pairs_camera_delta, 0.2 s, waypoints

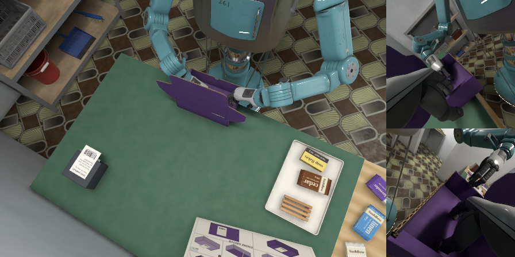R 33 -139 1073, 8 31 95, 86 45 -22, 61, tips 15 10 124, 21 86 125, 4 86 125. L 190 -98 965, 6 30 95, 91 39 -18, 45, tips 15 -17 125, 20 -80 126, 4 -74 124. Base. Camera 1847, -8 -31 -95

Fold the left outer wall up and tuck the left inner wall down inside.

R: position x=-2 y=+2 z=+14 rotation rx=+0.4 ry=+0.3 rz=-0.2 grip=+2 thumb thumb_x=+1 thumb_y=-2 thumb_z=+0 index index_x=+0 index_y=+0 index_z=+0 middle middle_x=+0 middle_y=+0 middle_z=+1 | L: position x=+0 y=-6 z=-18 rotation rx=+0.1 ry=+0.5 rz=-0.2 grip=+21 thumb thumb_x=+0 thumb_y=+7 thumb_z=+0 index index_x=+0 index_y=-6 index_z=-1 middle middle_x=+0 middle_y=-21 middle_z=+1 | base forward=+0 left=+0 turn_left=+0.0
